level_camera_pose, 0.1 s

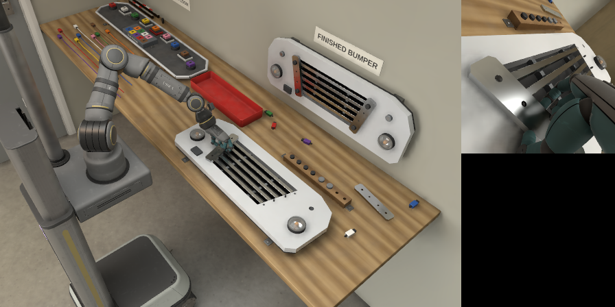R -36 1113 1151, 0 100 1, 80 0 -59, 21, tips 14 16 91, 14 62 91, 5 38 53. Base. Camera 1162, 0 70 71, 100 0 0
R491778538500600501580500441021t500500500i500500500m500500500 B500500500

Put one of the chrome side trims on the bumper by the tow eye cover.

R491778538500600501580501441025t500497500i500502500m500500501
